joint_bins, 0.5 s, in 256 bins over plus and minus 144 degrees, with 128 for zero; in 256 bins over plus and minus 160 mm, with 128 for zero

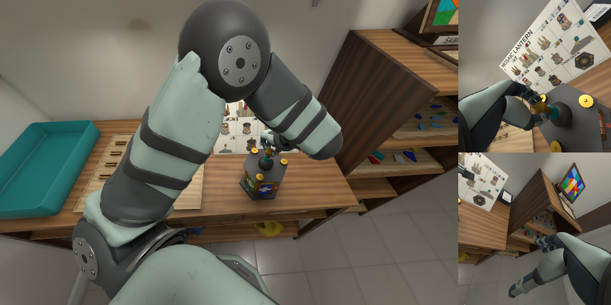R joints 169 53 58 123 79 -21 -24, 403 -253 422, 1 0 -100, 100 0 1, 81, tips 13 -10 103, 18 89 104, 3 90 105, -11 90 102. L joints 142 -10 38 106 61 -24 58, 483 116 234, -2 1 -100, -57 -82 0, 21, tips 13 -22 104, 20 -56 105, 5 -56 105, -8 -34 51. Torso joints 739. Base. Head 33 53. Camera 115 38 684, 51 33 -80, 55 -84 0

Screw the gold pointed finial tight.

128 128 128 128 128 128 128 255 128 128 128 128 128 128 128 128 128 128 128 128 133 146 124 143 107 153 84 21 128 126 127 128 129 127 128 129 127 128 128 126 127 128 128 128 128 128
